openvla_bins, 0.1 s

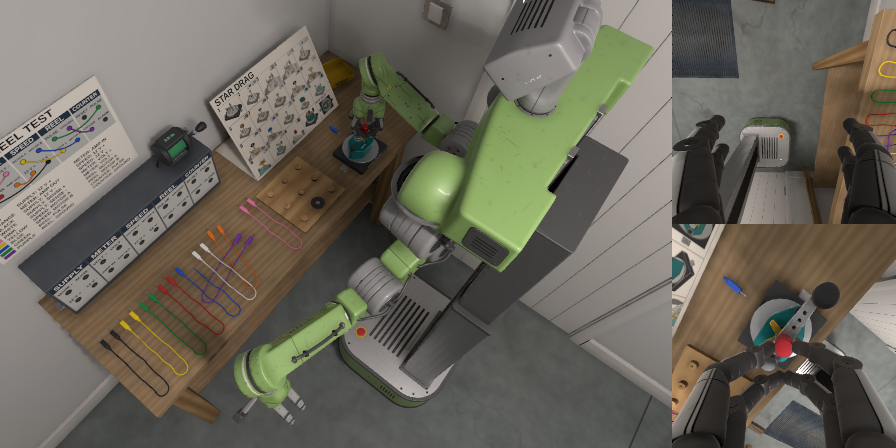R 92 -294 1495, -5 46 89, 100 3 4, 16, tips 18 -16 146, 18 16 146, -18 5 142, -18 -6 142. L -145 373 1063, -5 46 89, -79 -57 25, 126, tips 18 74 147, 18 -74 147, -18 -74 147, -18 74 147. Base. Camera 1309, 4 -47 -88

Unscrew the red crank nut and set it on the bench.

131 127 129 130 107 88 2 128 128 128 128 127 128 128 128 128 128 128 128 128 128 128 128 128 128 255 128 128 128 128 128 128 128 128 128 128 128 128 128 128 128
